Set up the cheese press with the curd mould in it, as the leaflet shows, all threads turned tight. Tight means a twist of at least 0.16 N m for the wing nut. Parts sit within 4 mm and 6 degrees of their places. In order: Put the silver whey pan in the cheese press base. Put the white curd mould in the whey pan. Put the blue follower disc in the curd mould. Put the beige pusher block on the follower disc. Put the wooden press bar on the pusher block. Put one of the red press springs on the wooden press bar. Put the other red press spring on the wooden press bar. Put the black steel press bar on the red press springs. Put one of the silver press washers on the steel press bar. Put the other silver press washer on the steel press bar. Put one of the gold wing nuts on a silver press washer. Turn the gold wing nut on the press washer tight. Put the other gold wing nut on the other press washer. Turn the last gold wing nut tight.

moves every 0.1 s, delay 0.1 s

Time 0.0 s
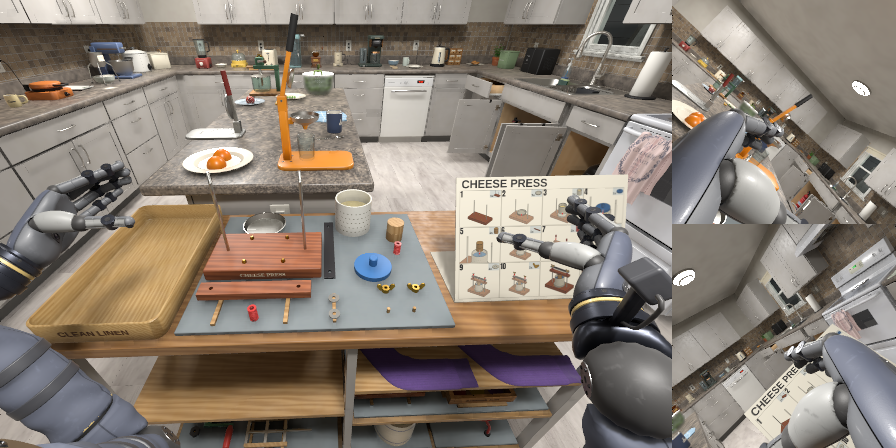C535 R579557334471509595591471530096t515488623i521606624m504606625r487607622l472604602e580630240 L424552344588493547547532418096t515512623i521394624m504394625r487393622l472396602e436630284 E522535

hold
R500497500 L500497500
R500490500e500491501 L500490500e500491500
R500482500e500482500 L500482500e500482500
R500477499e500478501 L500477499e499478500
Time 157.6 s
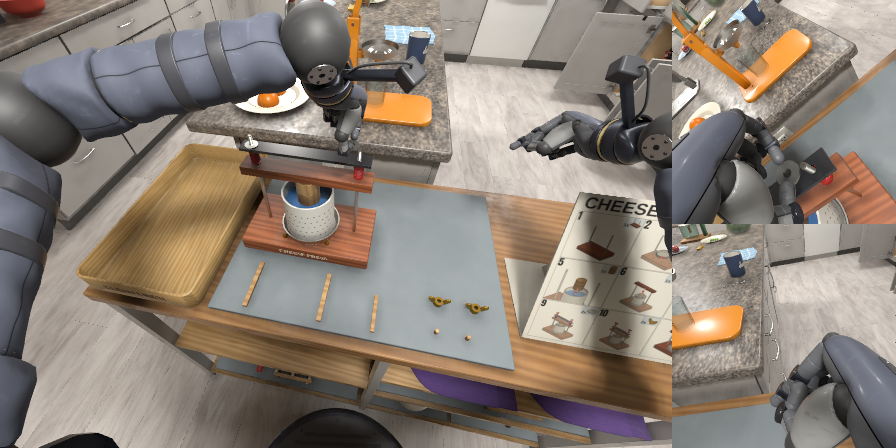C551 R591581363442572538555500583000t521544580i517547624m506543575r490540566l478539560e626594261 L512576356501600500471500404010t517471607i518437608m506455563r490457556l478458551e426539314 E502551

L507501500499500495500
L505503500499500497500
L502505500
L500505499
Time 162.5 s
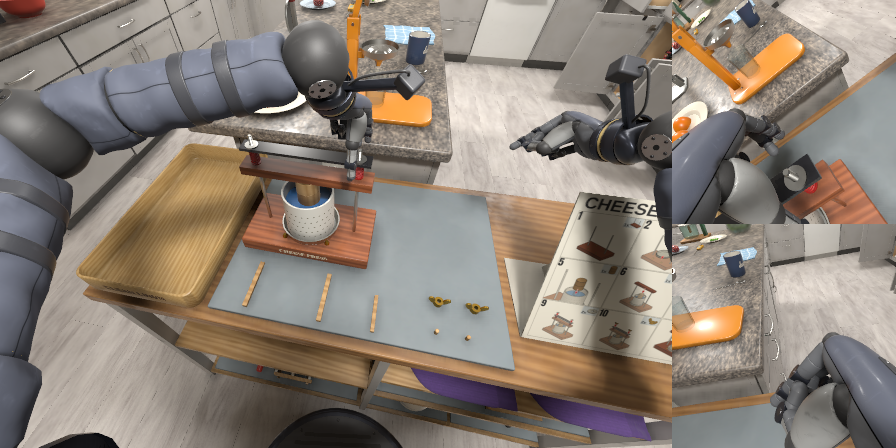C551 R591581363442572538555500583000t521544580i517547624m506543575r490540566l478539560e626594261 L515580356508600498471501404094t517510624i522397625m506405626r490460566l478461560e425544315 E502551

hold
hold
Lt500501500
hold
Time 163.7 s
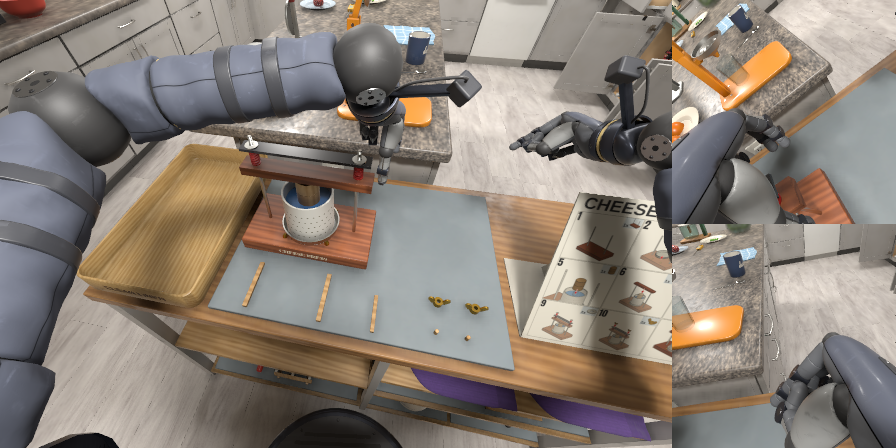C551 R591581363442572538555500583000t521544580i517547624m506543575r490540566l478539560e625594261 L530580349507600498472500404071t515497624i524414625m506408625r490460566l478461560e437541317 E502551

L522534471501498501500t500487500i500512500m500512500
L517539472500498501500t500488500i500505500m500512500
L514541474500498502500t500496500i500501500m500503500
L514542476t500498500i500503500m500502500r500500499l501499499e520518500
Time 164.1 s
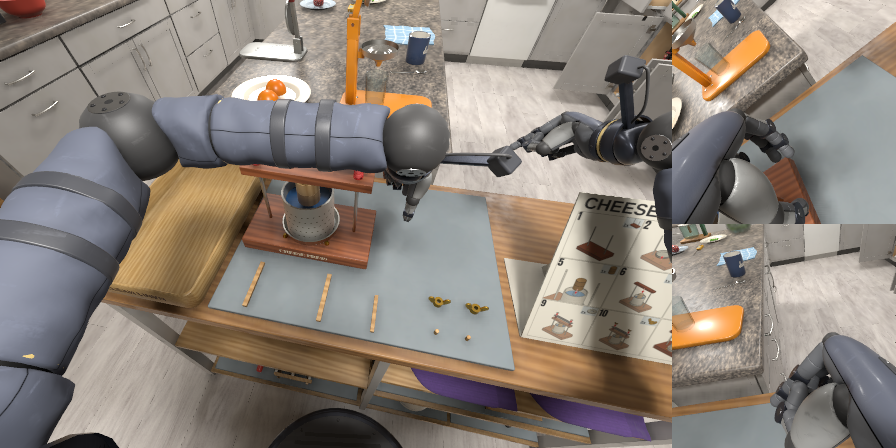C551 R591581363442572538555500583000t521544580i517547624m506543575r490540566l478539560e626594261 L539595337504600499475500403042t515482624i524426625m506424625r490460566l478461560e449546319 E502551

L518541476500499501500i500502500m500503500r500499500l501500500
L522539477500498501500t500499500i500501500m500502500e529529496
L525536477t500493499i500502499m500504499r500500499l500500499e532544491
L527535475500499501500t500499500i500501500m500501500r500501500l500499500e531553486
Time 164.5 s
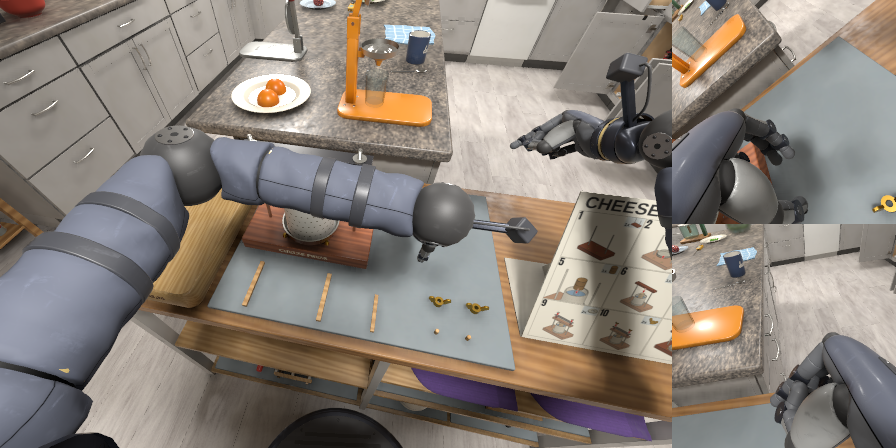C551 R591581363442572538555500583000t521544580i517547624m506543575r490540566l478539560e626595261 L548613326502600500478500403040t515481624i524428625m506426625r490459566l479461560e460557318 E502551

L524533476500499501500t500496500i500503500m500503500r500500499l500500499e529548483
L520530478501499501500t500502500i500498500m501499500r500500501l500500501e524542481
L515525482501499501500t500500501i500499500m501501500e518531483
L510519486t500501500e512522487
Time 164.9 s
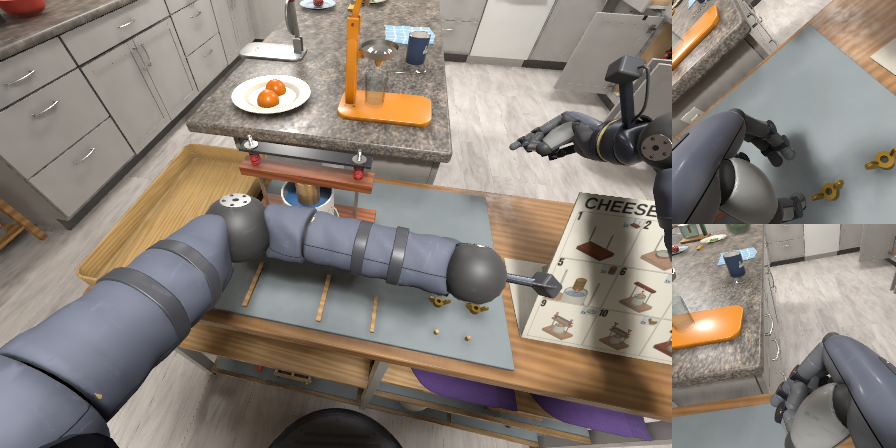C551 R591581363442572538555500583000t521544580i517547624m506543575r490540566l478539560e625594261 L558627316501600500479500402035t515478624i524429625m506427625r490460566l479461559e472577311 E502551

L504510492e506512493
hold
hold
hold
L500508500t500497500i500503500m500503500e499510495
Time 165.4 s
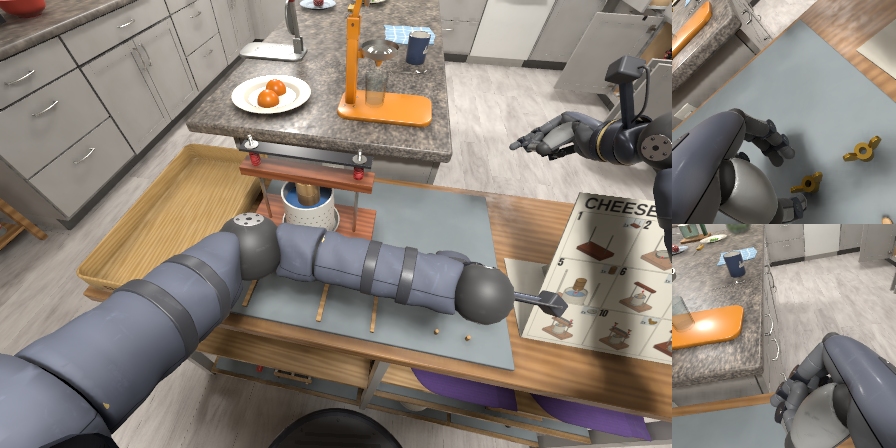C551 R591581363442572538555500583000t521544580i517547624m506543575r490540566l478539560e626594261 L560630314500600500480500402036t515479624i524428625m507428625r490460566l478461560e475583307 E502551

L500516500t500496500i500501500m499502500r500500499l500500499e498519491
L500520500t500497500i500502500m500502500r500499500l501500500e498519491
L500520501t500497500m500502500r500500499l500500499e499517491
L500516500t499500500m500501500r500500501l501500500e499516491
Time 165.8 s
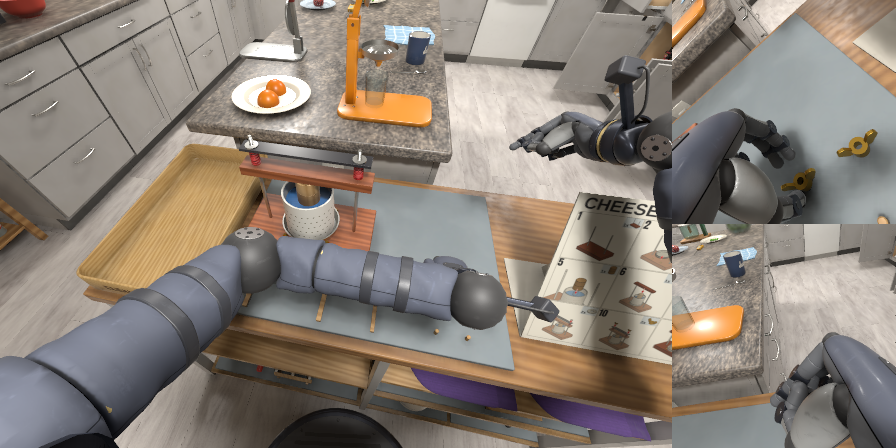C551 R591581363442572538555500583000t521544580i517547624m506543575r490540566l478539560e626594261 L560636314500600500479500402031t515476624i524430625m506430625r490460566l479461559e475589305 E502551

L499512500t500497500i500501500m500502500r500500499e499512492
L499506500t500501500m500499500r500500501e499507496
Lm500499500
hold
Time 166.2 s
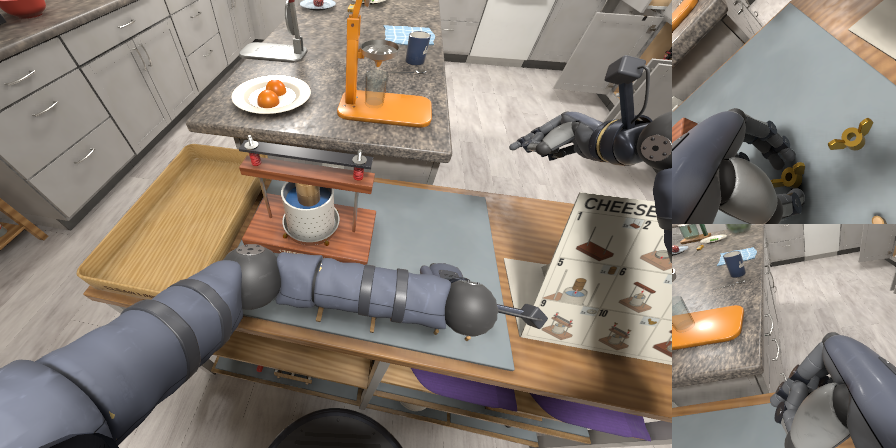C551 R591581363442572538555500583000t521544580i517547624m506543575r490540566l478539560e626594261 L560642314500600500479500402028t515474624i524431625m506432625r490460566l479461559e474595302 E502551

L500500500
Lt500497500i500503500m500504500
Lt500496500i500504500m500505500
Lt500496500i500504500m500505500
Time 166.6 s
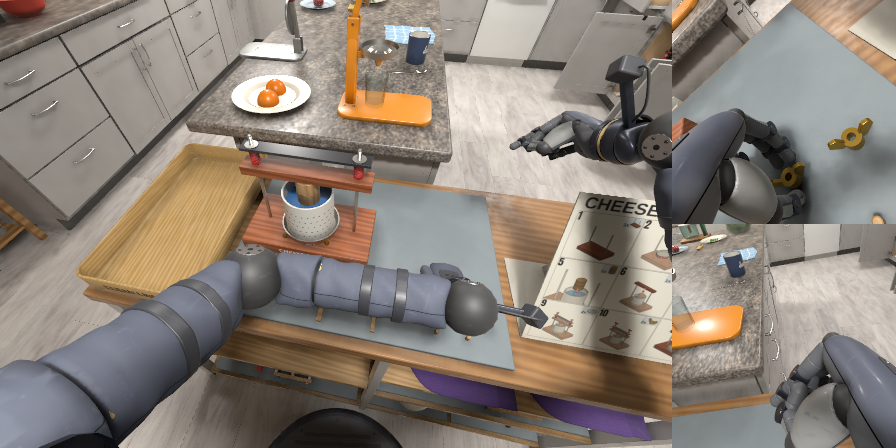C551 R591581363442572538555500583000t521544580i517547624m506543575r490540566l478539560e626594261 L560641314500600500479500402027t515474624i524433625m506432625r490460566l479461559e474595302 E502551

Lt500496500i500504500m500505500
Lt500496500i500504500m500505500
Lt500496500i500504500m500505500
Lt500496500i500504500m500505500
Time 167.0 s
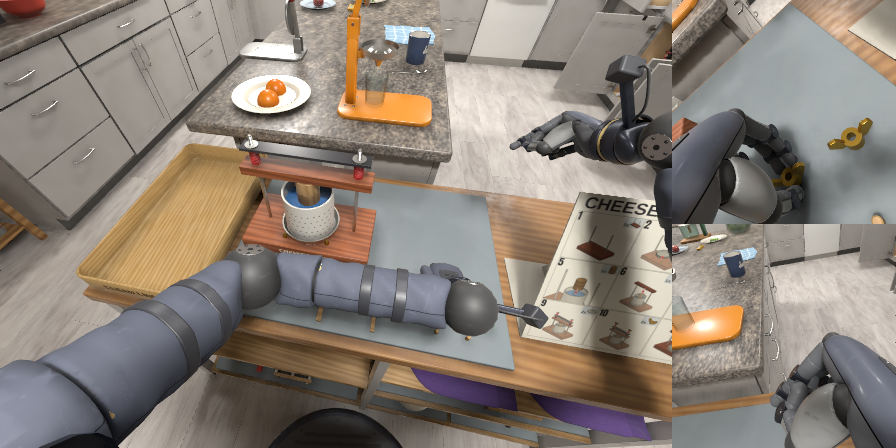C551 R591581363442572538555500583000t521544580i517547624m506543575r490540566l478539560e626594261 L560641314500600500479500402017t515470624i524438625m506439625r490460566l479461559e474595302 E502551

Lt500496500i500504500m500504500
Lt499500500i500504500m500500499
Lt500494498i500502499m500503498r500500499
Lt501487496i499504498m499506497r500500497l500500498
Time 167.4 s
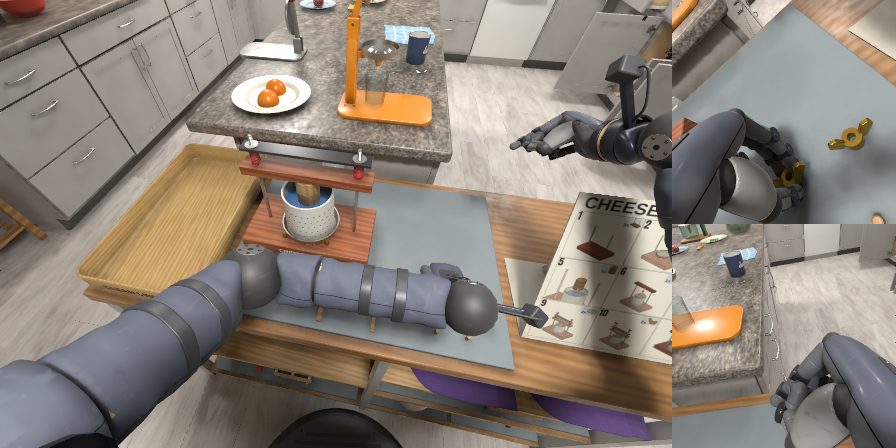C551 R591581363442572538555500583000t521544580i517547624m506543575r490540566l478539560e626594261 L560641314500600500479500402014t515469625i524441626m506441625r490460566l479461559e474595302 E502551

Lt502481494i498506498m499508497
Li498507498r500500497l500500497
Li499508497m500508497r500500497
Lt501485495r500500497l501499498
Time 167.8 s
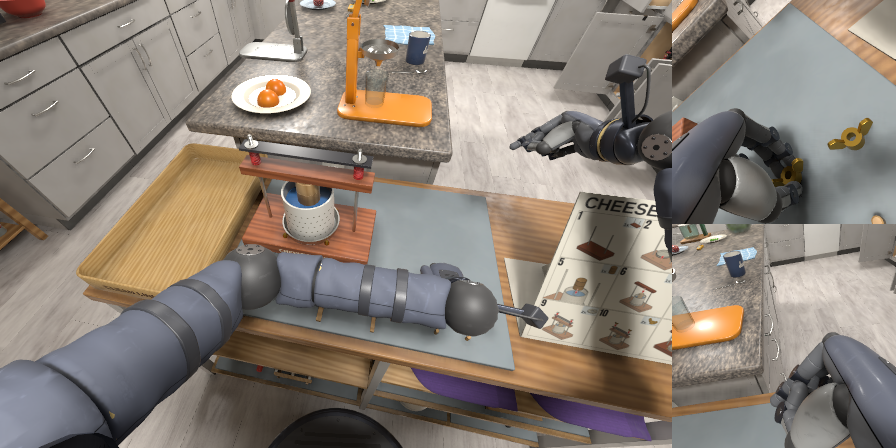C551 R591581363442572538555500583000t521544580i517547624m506543575r490540566l478539560e626594261 L560641314500600500479500402010t516466624i523440626m506442625r490460563l479461557e474595302 E502551

Li499509497r500500497l501499498
hold
L500498500r500500497l500500498
L500491500
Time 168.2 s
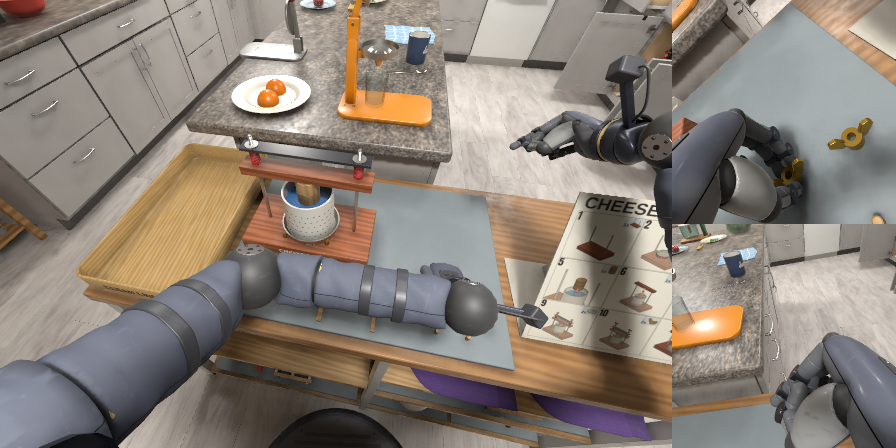C551 R591581363442572538555500583000t521544580i517547624m506543575r490540566l478539560e626594261 L560641314500600500479500402010t516467624i524441625m506442625r490460560l479460554e474595301 E502551

L499482501r500499497l500500498
L497472505
L493464511e496481512
L490459515r499499499l500499499e493466520
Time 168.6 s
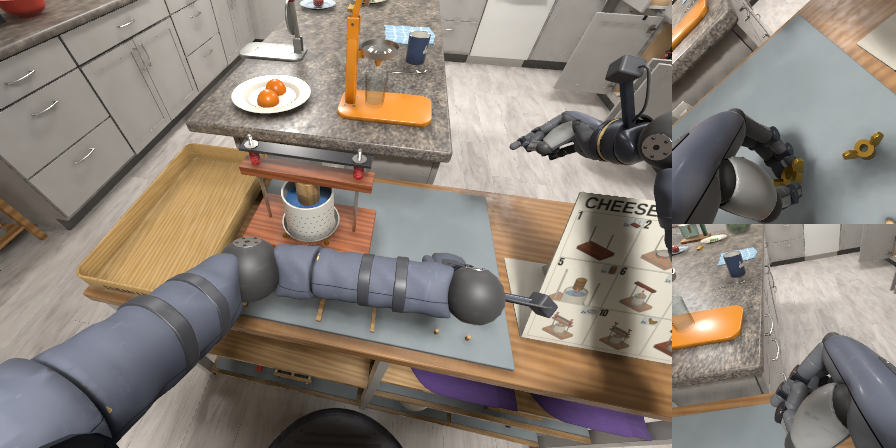C551 R591581363442572538555500583000t521544580i517547624m506543575r490540566l478539560e626594261 L559632315500600500479500402010t516467624i524441625m506442625r490459557l479460552e474592303 E502551

L488456518e490453525
L486456519e487446525
L484457520r500498499l500499499e483444521
L482458521e482449515
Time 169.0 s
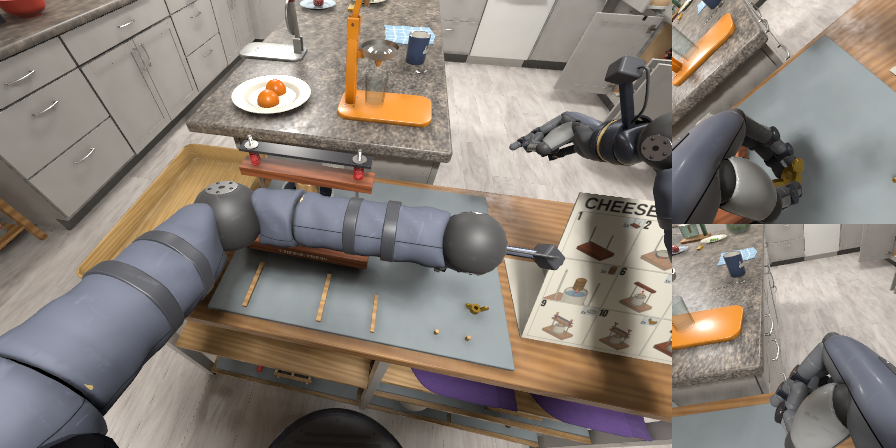C551 R591581363442572538555500583000t521544580i517547624m506543575r490540566l478539560e625594261 L553613323500600500479501402010t516467624i524441625m506442625r490458556l478459552e469573313 E502551

L480458521e480454510
L478459521e476454508
L477461522e476461504
L476463523
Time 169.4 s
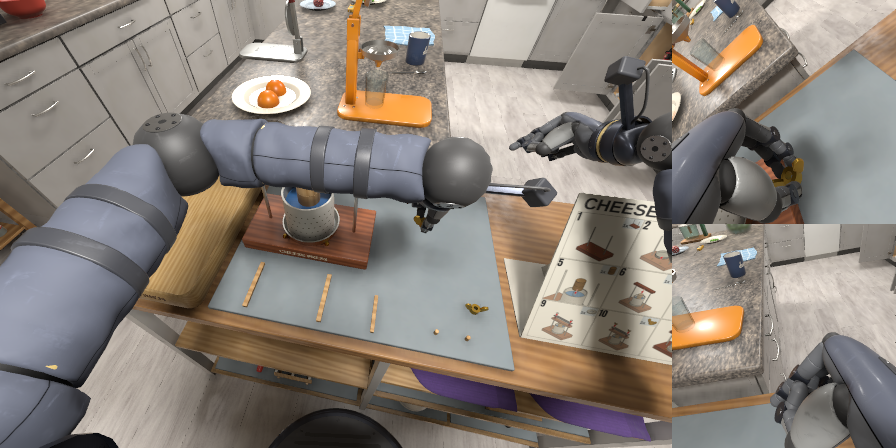C551 R591581363442572538555500583000t521544580i517547624m506543575r490540566l478539560e626594261 L544595333500600500480500402010t516467624i524441625m506442625r490457556l478458551e460552318 E502551

L475463523
L472465523
L471467524
L469470525
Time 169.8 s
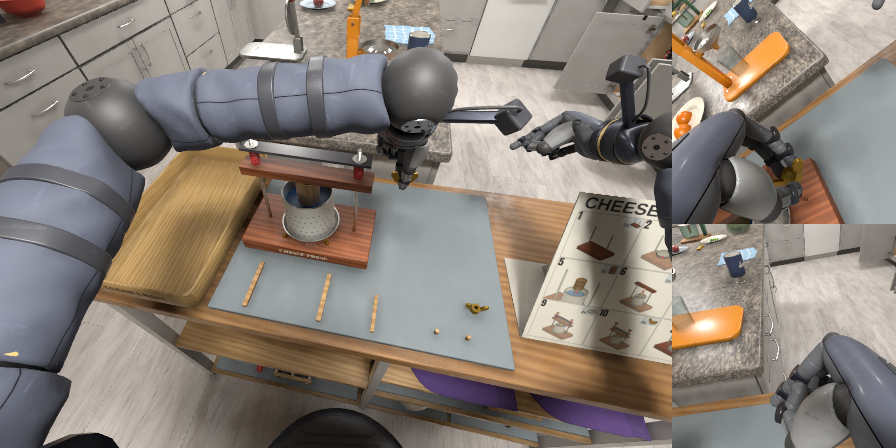C551 R591581363442572538555500583000t521544580i517547624m506543575r490540566l478539560e626594261 L533579343500600500479500402010t516467624i524441625m506442625r490457556l478458551e448543318 E502551

L467473525
L466480523e472491495
L469489521e474495495
L478501514e483508498
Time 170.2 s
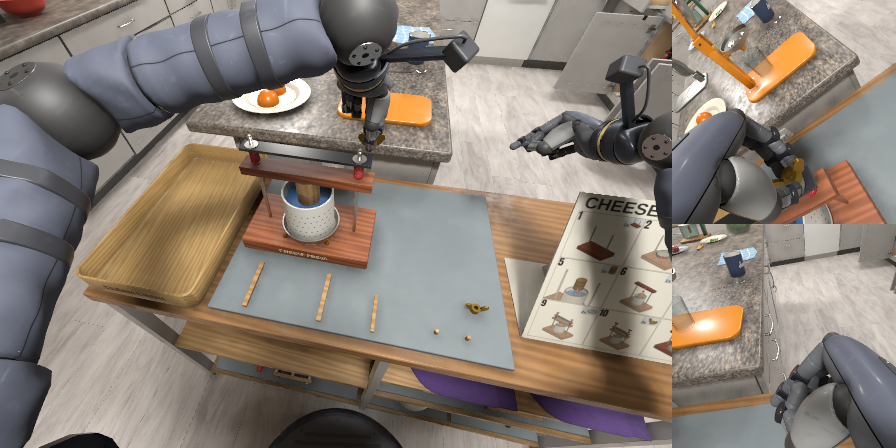C551 R591581363442572538555500583000t521544580i517547624m506543575r490540566l478539560e626594261 L518569353500600500479500402010t516467624i524441625m506442625r490457556l478458551e436538317 E502551

L488510507e491515500
L495509503e496509500
L499503501
hold
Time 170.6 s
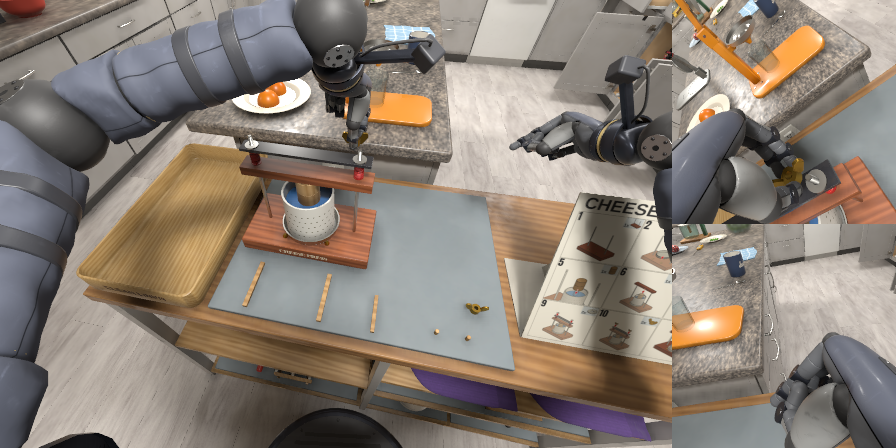C551 R591581363442572538555500583000t521544580i517547624m506543575r490540566l478539560e626594261 L514572356500600500479500402010t516467624i524441625m506442625r490457556l478458551e431542316 E502551

hold
L502500498501500500500
L505500496503500499500
L506500495504500498500
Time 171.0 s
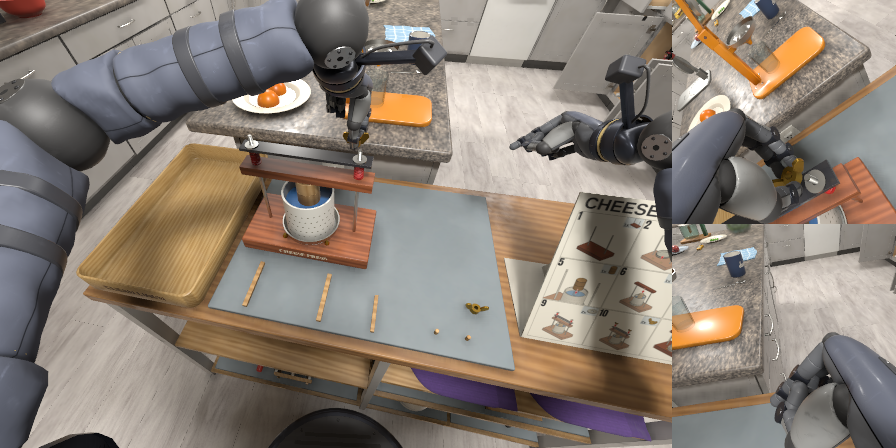C551 R591581363442572538555500583000t521544580i517547624m506543575r490540566l478539560e626594261 L514572356501600501479501402010t516467624i524441625m506442625r490457556l478458551e431542316 E502551

L506500495503500498500
L503502498502500499500
L501504499
L500504500
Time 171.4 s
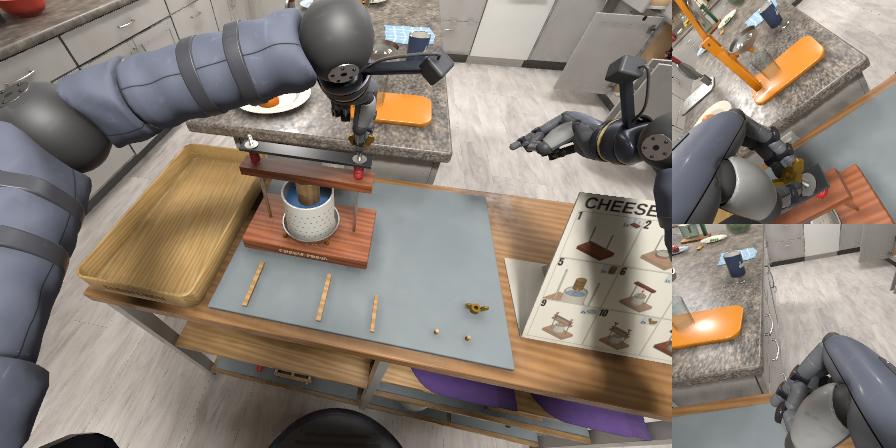C551 R591581363442572538555500583000t521544580i517547624m506543575r490540566l478539560e626594261 L516572355503600506479506402010t516467624i524441625m506442625r490457556l478458551e431543316 E502551

L500504500
L500504500
L500504500
L499503500
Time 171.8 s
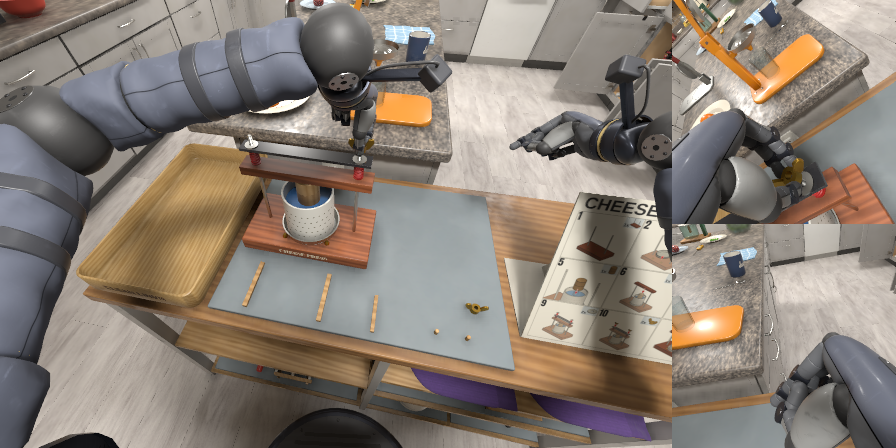C551 R591581363442572538555500583000t521544580i517547624m506543575r490540566l478539560e626594261 L516574355503600506480506402010t516467624i524441625m506442625r490457556l478458551e431544316 E502551

hold
hold
hold
L500502499t500485495i498509497m500506498
L500504499
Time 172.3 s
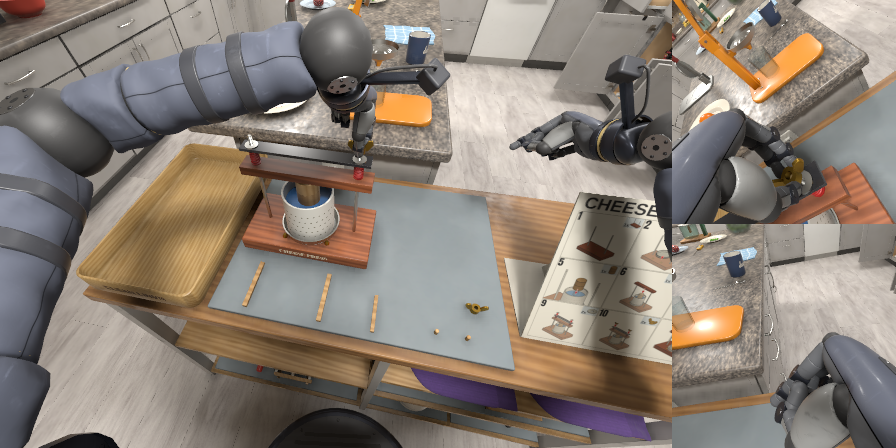C551 R591581363442572538555500583000t521544580i517547624m506543575r490540566l478539560e626594261 L516575355503600505479506402010t516467624i524441625m506442625r490457556l478458551e431544316 E502551

L500505500
L500505500
hold
hold
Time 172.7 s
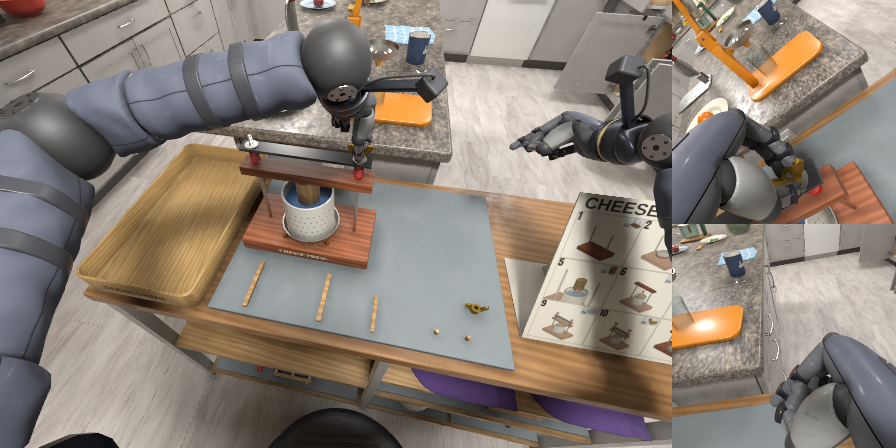C551 R591581363442572538555500583000t521544580i517547624m506543575r490540566l478539560e626594261 L516577355503600505479506402010t515467624i524441625m507442626r490457556l478458551e431545316 E502551

L500501500m499508496
L500502500
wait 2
L500501500500521501500
Re500499500 L500501499501542502500e473508493
L499501499502549502500
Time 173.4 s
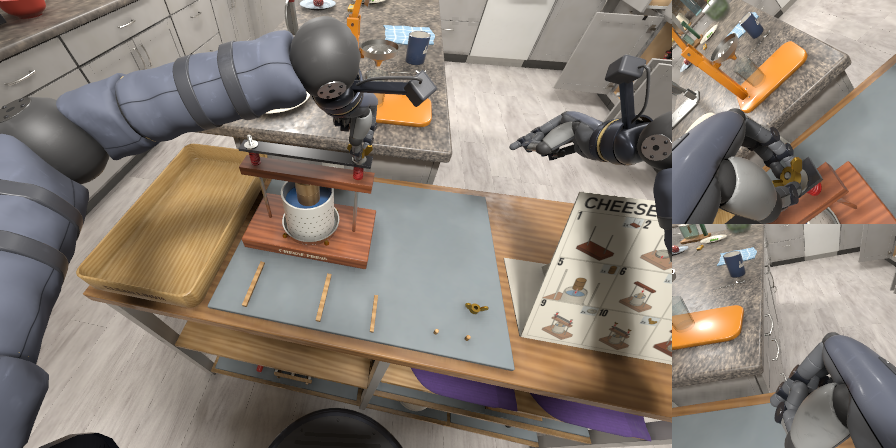C551 R591581363442572538555500583000t521544580i517547624m506543575r490540566l478539560e625594261 L516577355502600505459506409009t516466624i524441625m506443625r490457556l478458551e428546316 E502551

L500501500502547502500
L500501500501530501500i498510496
L500500499500512500500
hold
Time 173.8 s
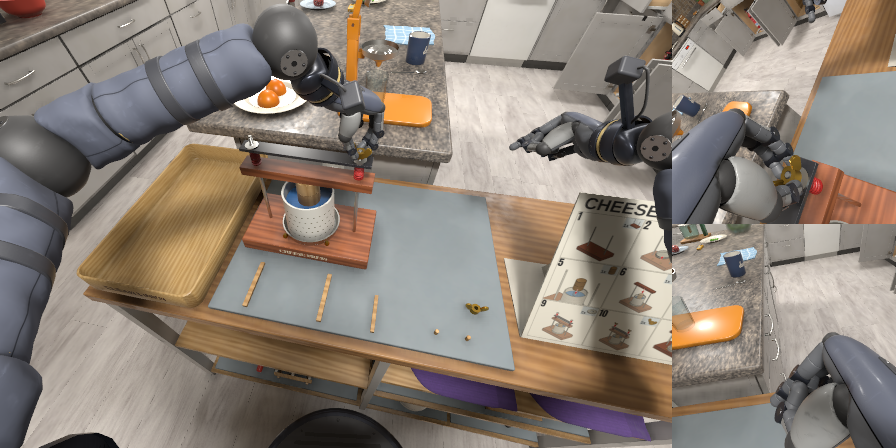C551 R591581363442572538555500583000t521544580i517547624m506543575r490540566l478539560e626594261 L516577355503600506418506443009t517466624i524441625m506443625r490457556l478458551e421550314 E502551

hold
Lt498489496i498508497m500505498
Lt499496499i499503499m500502499
Lt500501500i500499500m500499500
Lt500502500i500498500m500498500
Lt500503500i500497500m500497500
Lt500504500i500496500m500496500
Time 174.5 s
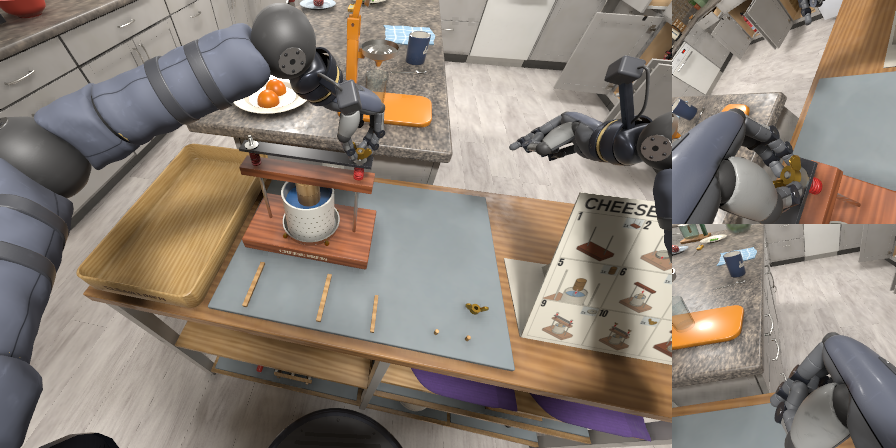C551 R591581363442572538555500583000t521544580i517547624m506543575r490540566l478539560e626594261 L516577355503600505417506444013t517468624i524438625m506440625r490457556l478458551e421551313 E502551

Lt499511500i500489500m500486500r500501502l500501501
L500500500t499512500i500488500m501482499r500502506l501502505
Lm501488500r500502504l500502504
Lt499505500m500496500r500503504l501502506
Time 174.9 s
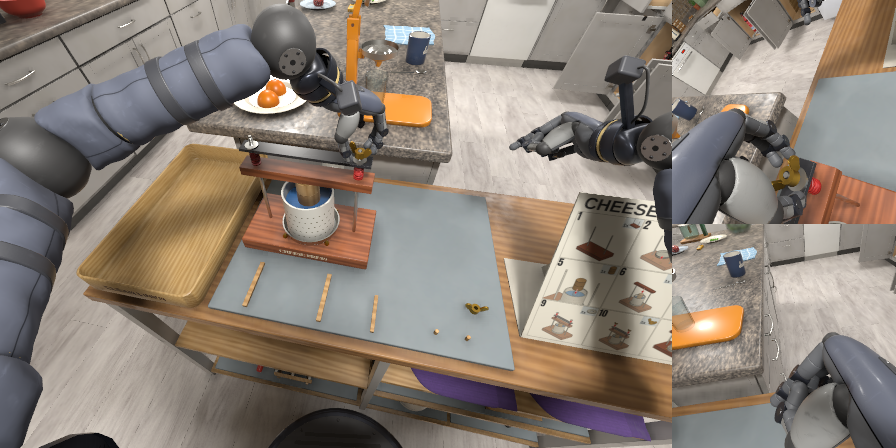C551 R591581363442572538555500583000t521544580i517547624m506543575r490540566l478539560e626594261 L516577355503600505417506444037t516479624i524427625m506425625r490459559l478460554e421551314 E502551

Lr500502504
Lm500501500l501501504
L501499500
L504496503497500502500r500499502l500500501
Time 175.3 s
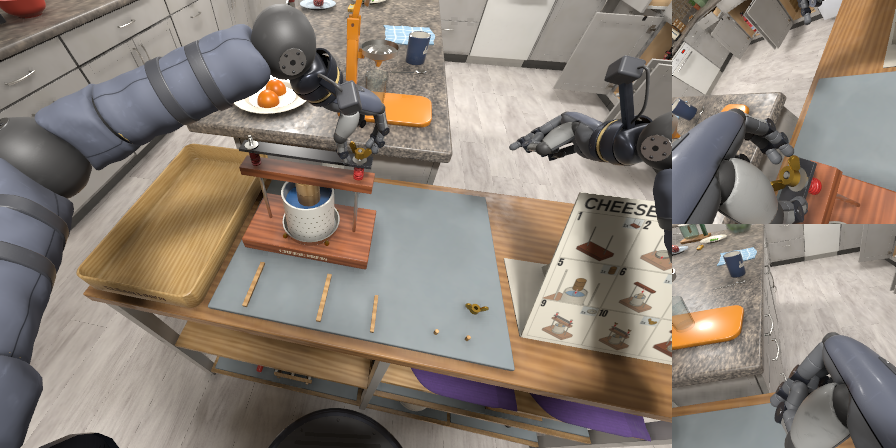C551 R591581363442572538555500583000t521544580i517547624m506543575r490540566l478539560e626594261 L516577355503600505417506444042t515482624i524425625m506424625r490461564l479461559e421551314 E502551

L506492506495500503500
L504493510496499502500
L499497514498498501500
L499500517500497500500r500500501
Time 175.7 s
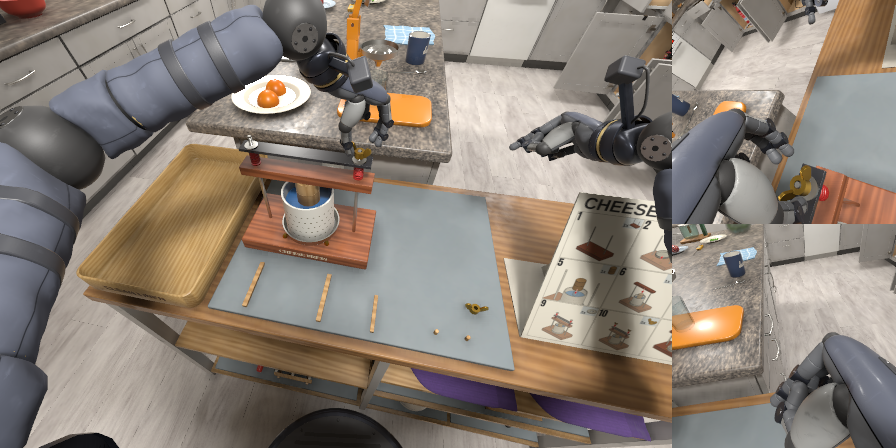C551 R591581363442572538555500583000t521544580i517547624m506543575r490540566l478539560e625594261 L517575358500600500418500443042t515482624i524425625m506424625r490460565l479461559e425548315 E502551

L503500516500497500500
L510500513500498500500
L516500509501498500500
L518500503501497500500t499496500
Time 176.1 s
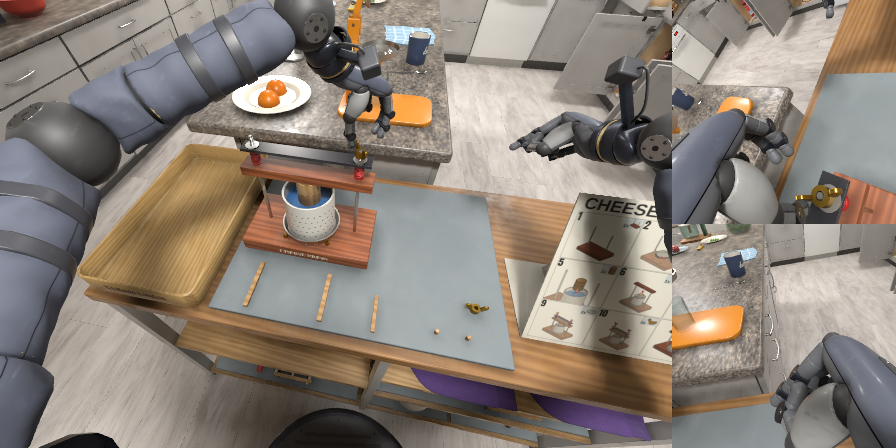C551 R591581363442572538555500583000t521544580i517547624m506543575r490540566l478539560e626594261 L520575364500600499420500440045t515485624i524425625m506424625r490460566l479461559e431548317 E502551

L517500496500497500500t500495500e512495502
L514500490500498500500t501494500e507493501
L510499485500498500500e502495500
L504500482500497500500t503496500e496498499
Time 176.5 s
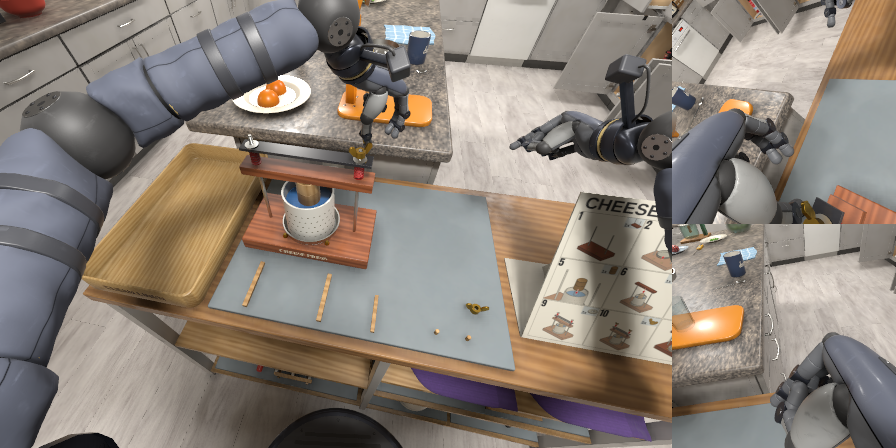C551 R591581363442572538555500583000t521544580i517547624m506543575r490540566l478539560e626594261 L527575362500600500422500437042t512482624i524425625m506424625r490460566l479461559e436546317 E502551

L497500482500497500500t504498500e490500498
L490500484500497500500t505501500
L486500488500497500500t504503501
L482501495500497500500t503505501
